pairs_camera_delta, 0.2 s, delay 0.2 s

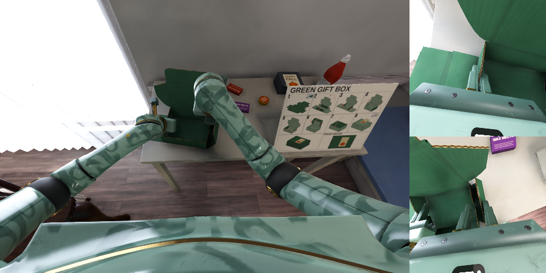R 33 -65 578, 9 19 98, 98 13 -12, 25. L -157 -67 692, 10 -19 98, 99 15 -7, 2. Base. Camera 584, 0 -50 -87

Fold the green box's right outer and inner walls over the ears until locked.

R: position x=+26 y=-8 z=+10 rotation rx=+1.7 ry=-5.9 rz=+3.7 grip=-1 | L: position x=+2 y=+9 z=+12 rotation rx=+1.2 ry=+0.4 rz=+0.5 grip=-2 | base forward=+0 left=+0 turn_left=+0.0
